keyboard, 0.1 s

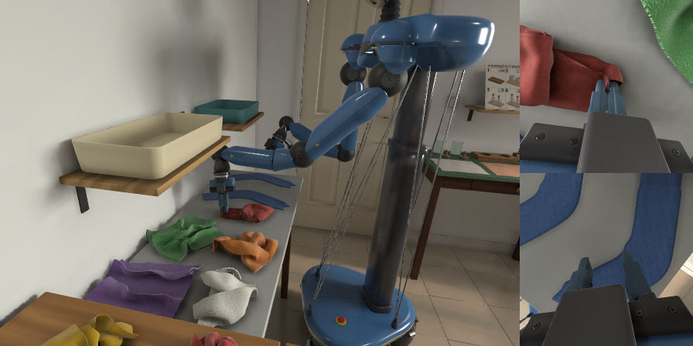R 39 478 1424, -45 85 -29, -53 1 85, 44. L -128 555 1062, 8 96 -26, -99 9 4, 5. Base. Camera 577, 1 35 94, 100 -2 0

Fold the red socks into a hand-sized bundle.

L> d2 r4 j3 x1
